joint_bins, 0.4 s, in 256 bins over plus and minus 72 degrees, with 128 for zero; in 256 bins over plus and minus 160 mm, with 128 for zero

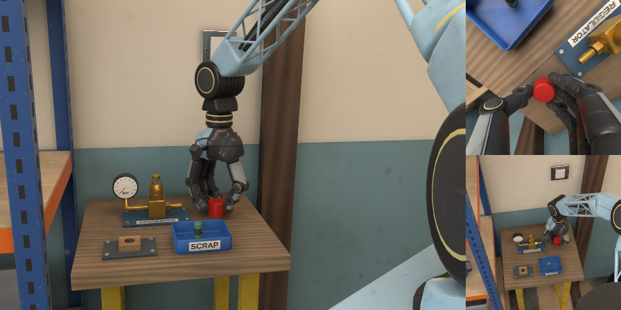R joints 43 50 33 93 -34 47 -12, 734 -246 35, 0 -1 -100, 96 26 0, 35, tips 0 -29 176, 30 17 178, 0 29 180, -30 17 178. Torso joints 478. Camera -7 376 398, 72 -65 -25, -66 -75 3

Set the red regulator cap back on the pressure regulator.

129 125 130 128 129 131 127 34 128 128 128 128 128 128 128 128 128 128 128 128 128
